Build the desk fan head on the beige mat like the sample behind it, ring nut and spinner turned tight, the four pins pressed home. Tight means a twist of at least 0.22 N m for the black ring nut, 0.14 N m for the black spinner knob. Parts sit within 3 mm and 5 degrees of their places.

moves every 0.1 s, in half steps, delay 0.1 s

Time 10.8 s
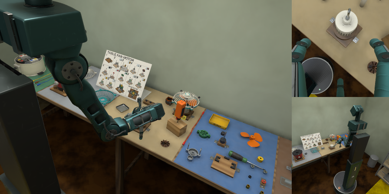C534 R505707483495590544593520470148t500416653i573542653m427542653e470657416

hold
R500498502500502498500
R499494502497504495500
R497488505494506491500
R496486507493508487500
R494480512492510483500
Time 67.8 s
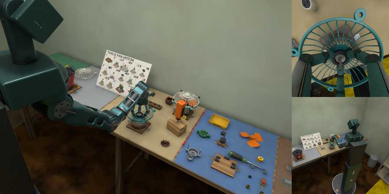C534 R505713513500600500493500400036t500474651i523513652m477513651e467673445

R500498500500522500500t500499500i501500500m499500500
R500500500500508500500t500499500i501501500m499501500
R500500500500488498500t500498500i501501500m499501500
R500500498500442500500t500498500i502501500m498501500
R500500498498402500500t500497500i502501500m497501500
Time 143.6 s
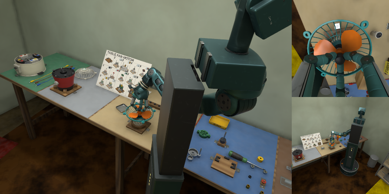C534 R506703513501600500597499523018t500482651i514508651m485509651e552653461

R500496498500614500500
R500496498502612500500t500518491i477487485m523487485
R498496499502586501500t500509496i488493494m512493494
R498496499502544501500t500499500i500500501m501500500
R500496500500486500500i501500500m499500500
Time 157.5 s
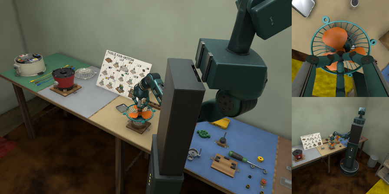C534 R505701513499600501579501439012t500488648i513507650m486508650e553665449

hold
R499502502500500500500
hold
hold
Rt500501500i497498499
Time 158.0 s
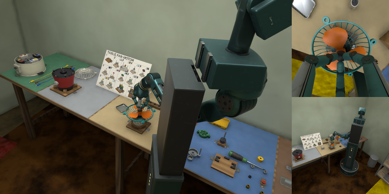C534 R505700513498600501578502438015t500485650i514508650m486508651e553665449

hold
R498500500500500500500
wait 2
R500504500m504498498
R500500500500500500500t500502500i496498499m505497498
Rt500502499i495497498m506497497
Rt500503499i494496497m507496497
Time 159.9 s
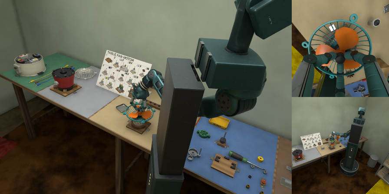C534 R505703513501600500600499508022t500480651i517510651m484510652e553658457

R500498500500564500500t500508497i491495496
R500498500500602500500t500509496i490494495m511493494
R500498500500616500500t500510496i489494494m512493493
R500500498502592500500t500511496i489494494m513492493
R500502500502548500500t500511495i488493494m513492493
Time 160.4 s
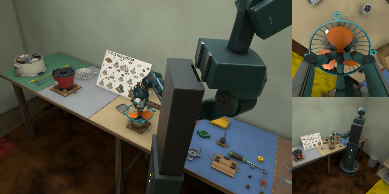C534 R506702513500600499590500456020t500481651i515509651m484509651e554663451

R500504500500514500500t500511495i488493494m513492493
R500504500m513492493
Ri488493493m513492493
R500500500500500500500m513492493
Rm513492493
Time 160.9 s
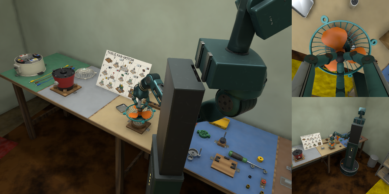C534 R506702513499600500578501438018t500482651i515508651m485508651e553665449

hold
Rt500506497i493496497m508495496
R500500500t500502499i498499499m503498499
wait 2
Rm503497499
Rt500502499i498499499m502498499
R500504500500502500500t500501500i499500500m501499500
R500506500500492498500t500499500i501500500m499500500
R500506500500452498500t500498500i501501500m499501500
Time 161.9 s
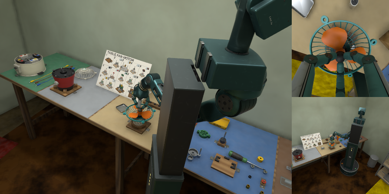C534 R506701513499600500578501438020t500481651i515509651m484509651e553665449

R500506500500412498500t500502499i497498499m503498499
R500504502498390500500t500511496i487492494m514492493
R500502500499396502500t500519491i478487487m523487486
R500502500499430502500t500520490i476486485m524486484
R500502500500478500500i477487485
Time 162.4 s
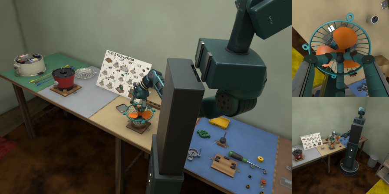C534 R505702513500600500600500503019t500482651i515509651m485509651e553658456

R498504500500542498500m523487485
R498504499500590498500t500519490i479488486
R500504498500614500500
R498506500500608502500
R499508502500570502500m520488487
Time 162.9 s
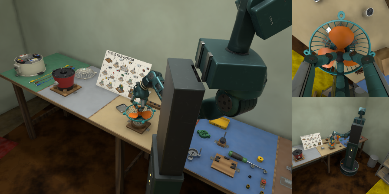C534 R506701513500600500594499465016t500482651i514508650m487508650e553662452

R499508502502528500500
hold
Rt500515492i481488488m519489488
R499502502500500500500t500511495i485491492m514491492
Rt500507497i491494495m509494495
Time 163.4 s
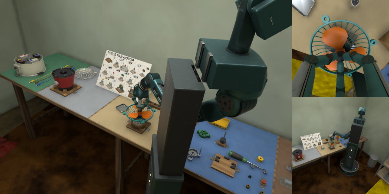C534 R505701513500600500580500440014t500484650i513508650m487507650e553664449

Rt500503499i496497498m504497498
Rt500500501i498498499m502499499
R500500500500500500500i498498499
Ri497498499
Rt500502499i497497499m504498499
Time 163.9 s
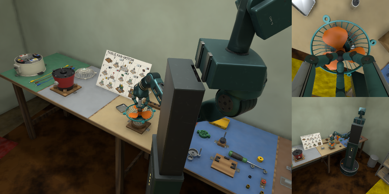C534 R505700513500600500581500441015t500483651i514508650m486508650e553664449

Ri497497499
hold
R500500500500500500500
Ri497497498
hold
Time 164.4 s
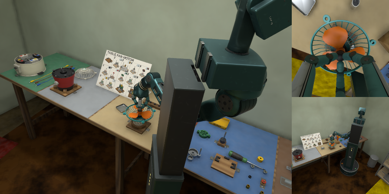C534 R505700513500600500581500441014t500484651i513508651m487507651e553664450

hold
R500508500500506500500i498498499m502499499
R500516500500510500500t500501500i500499500m501500500
R500516500500508500500t500499500i501500500m499500500
Rt500498500i502501500m499501500
R498516500500502498500t500497500i502501501m498501500
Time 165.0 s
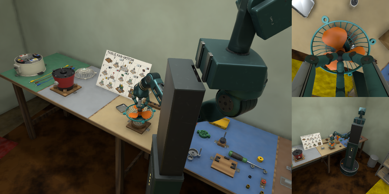C534 R506700513499600501578501438014t500484651i512507650m487507650e553664449

Rt500497500i503502501m497502501
R500512500t500494501i506504502m494504502
Rt500494501i509505503m491505503
R499504502t500495501i509505503m491505503
R498486500i505503502m496502501
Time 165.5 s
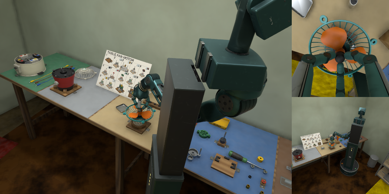C534 R506702513500600500578500437027t500477651i518511651m481511651e553665449

R502468500t500496501i504502501m497502501
R506456501505502503500t500491501i507504500m493504500
R515456505512502507500t500489501i509505500m491505500
R530466514521504511500t500492500
R546476520528506516500
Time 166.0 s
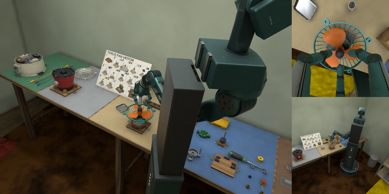C534 R507695513498600504577505437049t500467653i528516653m472516653e553665449

R559482525533510517500
R568486529533510517500
R578488535530512514500
R590488543526514513500
R595488548518516506500
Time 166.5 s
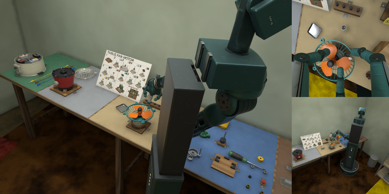C534 R522689521485594532569533436057t500463652i532519653m468518653e566675440

R598490551509516502500
R596490552501516498500
R596492552499516494500
R596494550498516492500
R593494548499516494500
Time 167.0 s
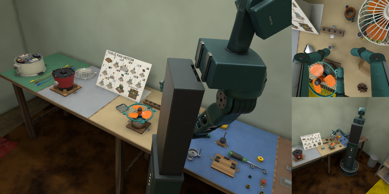C534 R547687535489591541559539429057t500463652i532519653m468518653e575675443

R582494543501512496500
R570494535504510499500
R551496525506508501500
R535498517
R516500509504502499500
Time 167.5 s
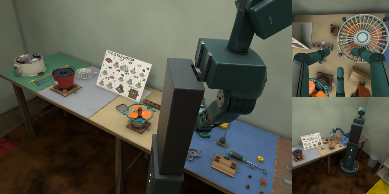C534 R567685545495590543552539424057t500463652i532519653m468518653e582672449

hold
hold
hold
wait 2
R502502500
hold
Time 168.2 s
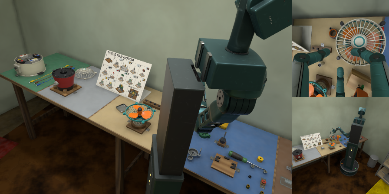C534 R569685546496590544552540424057t500463652i532519653m468518653e582672449

R500502498
hold
hold
hold
B498500499
B493500497
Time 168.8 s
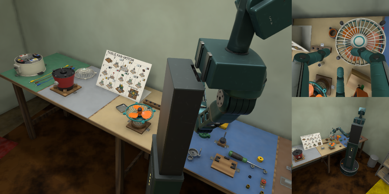C534 R569686546496590544552540424057t500463652i532519653m468518653e582672449

B486500493
B478500488
R496500501500500500500 B470500484
R496500501 B462501480
B456501477
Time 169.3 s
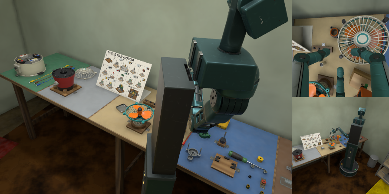C534 R566686546497590544550540423057t500463652i532519653m468518653e575672448

B450501475
B445501473
B439502469
B435502467
B431502466
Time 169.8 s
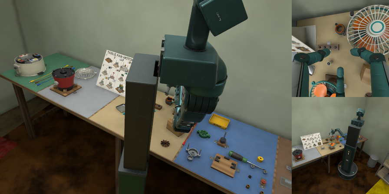C534 R553686546501590545542540418057t500463652i532519653m468518653e553672448

R500500500 B429502465
B427503463
B426503463
B425503464
B426503465
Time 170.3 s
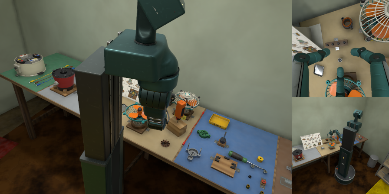C534 R535686548507590544531540414057t500463652i532519653m468518653e522672451

B427503464
B429502465
B432502468
B436502468
B441502470
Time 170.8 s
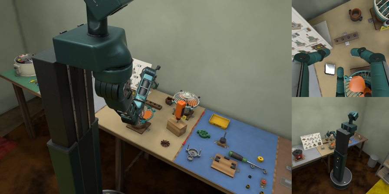C534 R516686553513590543520540410057t500463652i532519653m468518653e492672458

B446502473
R502500500 B451501477
B458501480
B465501483
R502500500 B472501485
